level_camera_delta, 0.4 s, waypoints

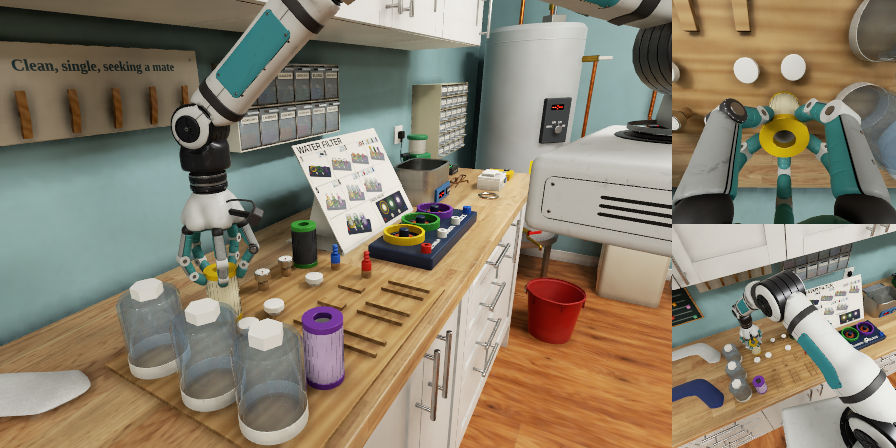R -213 313 655, 0 100 0, -100 0 -7, 50, tips 0 -32 146, 32 -10 146, 19 27 146, -20 28 146, -31 -10 146. Base. Camera 416, -1 33 94, 100 3 0

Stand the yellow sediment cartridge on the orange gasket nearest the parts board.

R505463504500500500485t500527486i467509481m479470479r521471480l532512481 B500500500
